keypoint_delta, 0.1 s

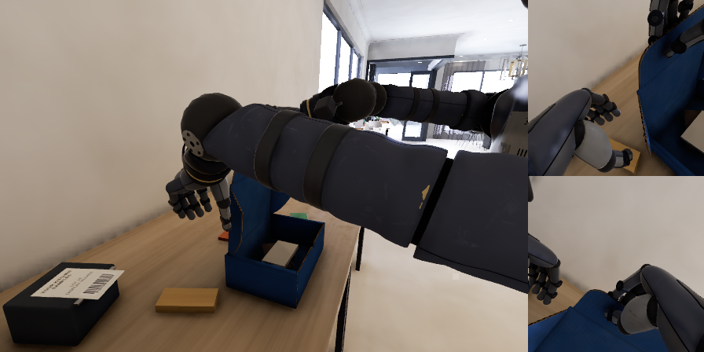R -32 101 534, -51 83 21, -77 -55 31, 0, tips 17 37 124, 26 49 125, 3 49 125, -12 50 122, -26 52 110. L -87 191 435, 13 94 30, 69 13 -72, 54, tips 15 -13 124, 21 -81 126, 4 -81 125, -13 -82 121, -27 -84 109. Base. Camera 1228, 0 26 96, 100 0 0

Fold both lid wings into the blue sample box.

R520522489473480515476475513t502527488i493485492m501495496r500497498l500497499 L489500523494500500500501493t500500500i500500500m500499500r500500500l500500500 B500500500
